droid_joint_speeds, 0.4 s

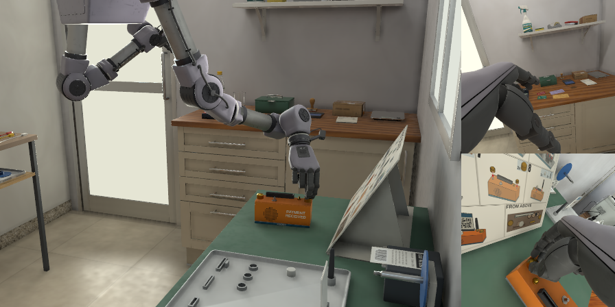R joints 16 1 54 -32 -89 123, 423 -386 96, 0 0 -100, -46 -89 0, 7, tips 15 36 124, 21 59 125, 5 59 126, -11 40 67, -27 38 60. L joints -15 9 140 -18 -62 56, 439 332 452, 62 -12 -77, -64 -66 -41, 96, tips 15 13 123, 26 -106 124, 5 -107 125, -16 -106 122, -40 -102 103. Torso joints 711. Base. Camera -487 -1280 550, 56 79 -26, 81 -58 -1

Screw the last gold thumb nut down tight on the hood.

[-0.01, 0.00, 0.05, 0.00, -0.03, -0.02, 0.84, 0.000, -0.008, 0.001, 0.000, 0.005, 0.000, 0.000, 0.007, -0.001, 0.000, 0.000, 0.000, 0.000, 0.000, 0.000, 0.00, -0.01, 0.00, 0.00, 0.00, -0.01, 0.00, 0.000, 0.000, 0.000, 0.000, 0.000, 0.000, 0.000, 0.000, 0.000, 0.000, 0.000, 0.000, 0.000, 0.000, 0.000, 0.000, 0.000, 0.000, 0.000]
